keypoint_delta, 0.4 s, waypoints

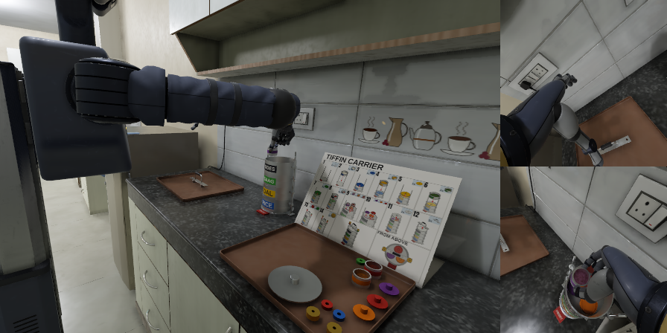R 101 165 1023, -31 94 13, 38 0 92, 24, tips 15 20 124, 16 73 125, 6 45 63, -10 43 55, -22 42 51. L -198 110 1244, 14 98 10, -79 17 -59, 96, tips 15 37 106, 21 -130 107, 4 -131 108, -13 -131 105, -30 -124 84. Base. Camera 426, 1 23 97, 100 -4 0

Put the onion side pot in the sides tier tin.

R501545500507500515495500487t501509499i500492499m500499500r500499500l501500501 L501499498t499500499i500500500m500500500r500500500l500500500 B500500500
